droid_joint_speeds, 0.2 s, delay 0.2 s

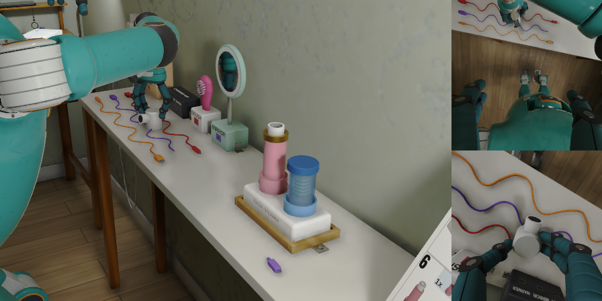R joints 117 7 -78 51 -91 85 137, 523 158 46, 1 0 -100, -37 93 0, 40, tips 0 -29 146, 12 27 147, -12 27 147. L joints 147 64 -62 119 -43 103 8, 289 91 368, 1 0 -100, 0 -100 0, 126, tips 0 75 145, 12 -74 147, -12 -74 147. Torso joints 380. Camera -170 -1062 572, 56 72 -42, 79 -61 1

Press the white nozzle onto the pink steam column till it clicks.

[0.06, 0.10, 0.04, 0.15, 0.04, 0.07, 0.06, 0.83, 0.000, 0.070, -0.043, 0.000, -0.055, -0.022, 0.000, -0.056, -0.024, 0.00, 0.00, 0.00, 0.00, 0.00, 0.00, 0.00, 0.00, 0.000, 0.000, 0.000, 0.000, 0.000, 0.000, 0.000, 0.000, 0.000, 0.000]
